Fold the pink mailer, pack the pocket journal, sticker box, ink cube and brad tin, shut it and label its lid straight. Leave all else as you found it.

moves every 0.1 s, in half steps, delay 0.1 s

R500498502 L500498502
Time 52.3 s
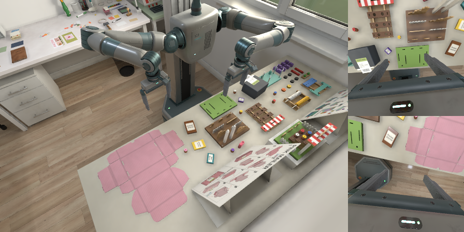C553 R464687416500600500419500441128e391614459 L570692439500600500419500441128e635639492

B500498500
B499494500
B497488499
L498498502 B496482499
B495476499
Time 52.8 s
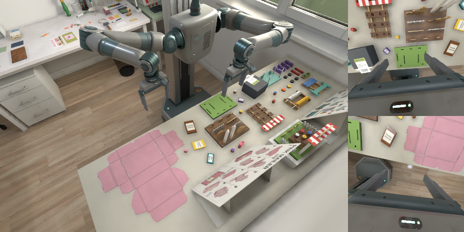C553 R460687414500600500419500441128e387614457 L566692437500600500419500441128e630639490

B494470499
B493464498
B492459498
B491454497
B489449497
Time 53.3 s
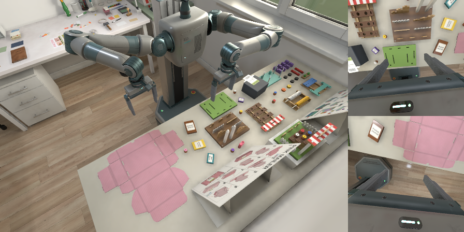C553 R441687406500600500419500442128e368614450 L547692428500600500419500442128e612639481

B488445497
B488441497
B488437497
B487434497
B486432496
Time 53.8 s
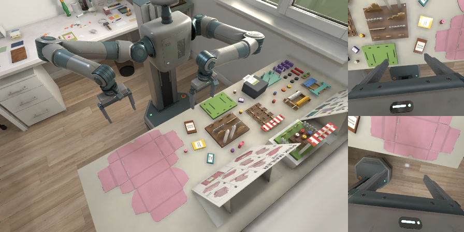C553 R414687395500600500418500442128e345614441 L520692416500600500418500442128e589639470

B486431496
B486429496
B485428496
B485428496
B485428496
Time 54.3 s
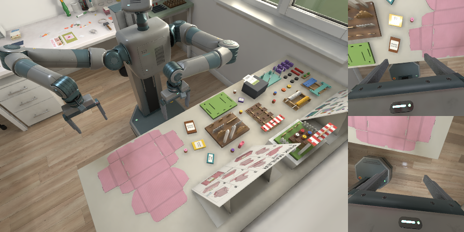C553 R378687381500600500417500444128e310614428 L484692400500600500417500444128e554639453

B485429496
B486430496
B486432497
B487435497
B487438497
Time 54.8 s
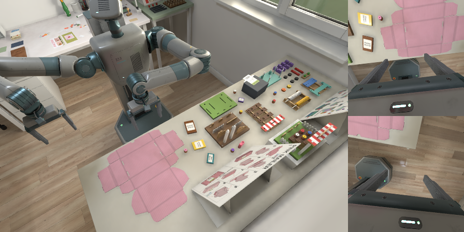C553 R341687367500600500417500445128e274614415 L448692386500600500417500445128e519639437

B488441496
B489444497
B490448497
B490453498
B491459498
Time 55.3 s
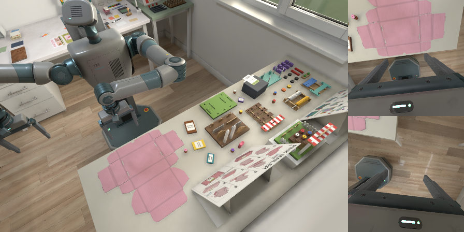C553 R312687357500600500416500446128e244614405 L419692374500600500416500446128e490639424

B493464498
B494469498
B495475499
B496481499
B498487499
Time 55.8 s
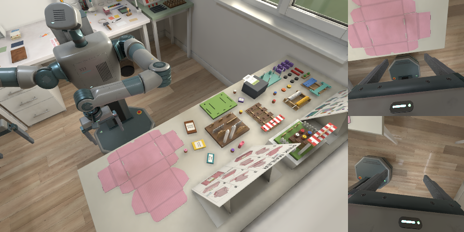C553 R295688350500600500416500446128e225614398 L402692367500600500416500446128e470639416

B499493500
hold
hold
hold
hold
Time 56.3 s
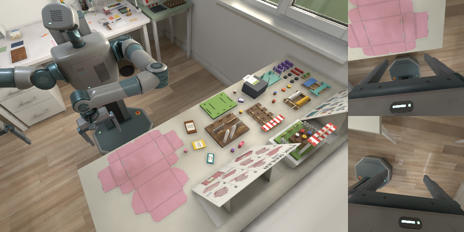C553 R293687350500600500416500446128e223614398 L401692366500600500416500446128e469639415

R500506502500500500490 L502504506500502500468
R508546502502500496500 L523530525500506500500
R518594503504500492488 L548562549500514500460
R524632505508500490500e493568458 L564586568500518500468
R532648505508500488489 L572600576500522500462
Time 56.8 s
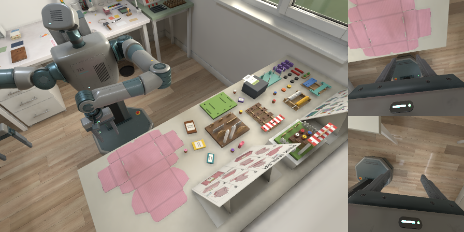C553 R294695350502600502416503446107e223617396 L404697370500600500414500449064e472641417

R556636504508500488500 L575602580500522500500
R582614505508500486490 L573600580500524500466
R598576503506500488500 L564590572500520500500
R600540503506500490500 L556576562500518500500
R598516501504500492500e549724418 L548566555502514500500
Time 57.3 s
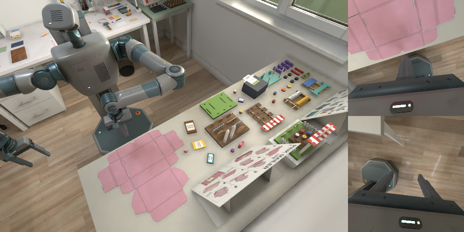C553 R307719350511599507417513446086e224638383 L418717384500600499407500463000e488654429

R604504501504500492490e577720416 L537550543502512500500
R618502500504500490500e607702413 L525532529
R636500502506500490491e635676406 L512516516500504500500
R652500501506500490500e641624406
R660500501508500490490e641572408
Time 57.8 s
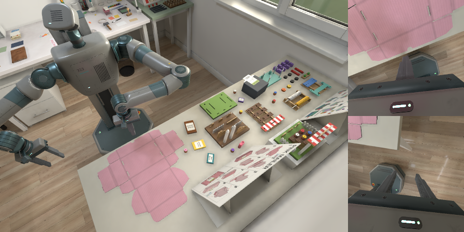C553 R329720350517598511417520448067e237678367 L424725390500600500405500468000e495661436

R666500501506500488500e639546416
R666500501508500488490e636528424
R668500503506500486500e638532436
R666500501508500486491e642532445
R668500503508500486500
